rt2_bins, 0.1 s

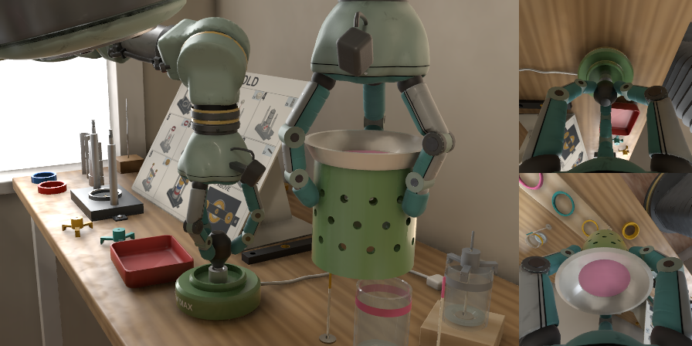R 538 -389 231, 0 -1 -100, -23 97 -1, 80, tips 0 -48 146, 38 24 147, -44 25 147. L 539 -107 82, 1 0 -100, -85 -53 0, 28, tips 0 22 145, 19 -12 145, -19 -10 145. Base. Camera 222 -760 368, 49 84 -25, 87 -50 1

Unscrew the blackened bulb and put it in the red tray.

0 128 128 128 128 128 128 139 128 128 128 128 128 128 128 128 128 128 128 128 128 128 128 232 128 128 128 128 128 128 128 128 128 128 128 128
